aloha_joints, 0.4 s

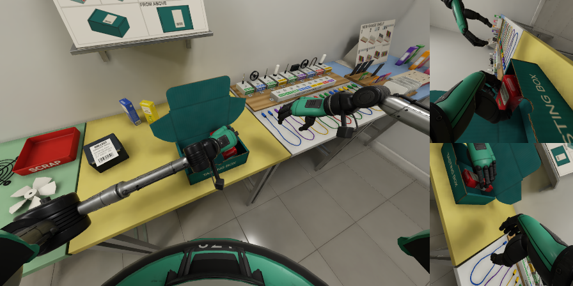R joints 40 75 -43 108 90 -47 -44, 499 -286 1012, 30 -8 -95, 48 88 8, 60, tips 15 10 124, 21 85 126, 4 84 125, -13 84 122, -27 87 109. L joints 33 29 -63 115 -1 -52 5, 469 -35 943, 64 9 -76, -41 88 -24, 51, tips 16 -12 124, 21 -79 125, 5 -79 125, -12 -73 121, -27 -75 109. Torso joints 340. Base. Head 0 48. Camera 96 0 1392, 64 0 -77, 0 -100 0
[0.574, 0.513, -1.101, 2.001, -0.022, -0.907, 0.089, 0.54, 0.016, -0.012, 0.124, 0.021, -0.079, 0.125, 0.005, -0.079, 0.125, -0.012, -0.073, 0.121, -0.027, -0.075, 0.109, 0.706, 1.301, -0.749, 1.882, 1.576, -0.820, -0.766, 0.62, 0.015, 0.010, 0.124, 0.021, 0.085, 0.126, 0.004, 0.084, 0.125, -0.013, 0.084, 0.122, -0.027, 0.087, 0.109, 0.340, 0.000, 0.000, 0.000, -0.001, 0.839]

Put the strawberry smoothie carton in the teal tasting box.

[0.493, 0.492, -1.115, 1.886, -0.141, -0.777, 0.134, 0.37, 0.015, -0.026, 0.123, 0.020, -0.072, 0.124, 0.005, -0.074, 0.124, -0.012, -0.073, 0.121, -0.027, -0.075, 0.109, 0.705, 1.302, -0.749, 1.883, 1.575, -0.819, -0.765, 0.62, 0.015, 0.010, 0.124, 0.021, 0.085, 0.126, 0.004, 0.085, 0.125, -0.013, 0.084, 0.122, -0.027, 0.086, 0.109, 0.340, 0.000, 0.000, 0.000, -0.001, 0.839]
